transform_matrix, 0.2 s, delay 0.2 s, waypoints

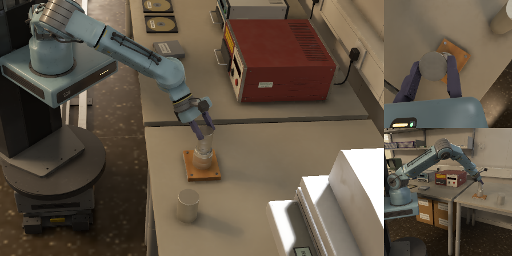R 750 -34 147, 67 -1 -74, -2 -100 1, 43. Base. Camera 1343 -964 1130, -42 63 -66, 78 62 8
matrix: 0.744 -0.016 0.668 0.750 -0.008 -1.000 -0.015 -0.034 0.668 0.005 -0.744 0.147; gripper: 0.043
base: 0.000 0.000 0.000

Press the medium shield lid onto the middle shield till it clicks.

matrix: 0.743 -0.016 0.669 0.750 -0.009 -1.000 -0.014 -0.034 0.669 0.005 -0.743 0.139; gripper: 0.033
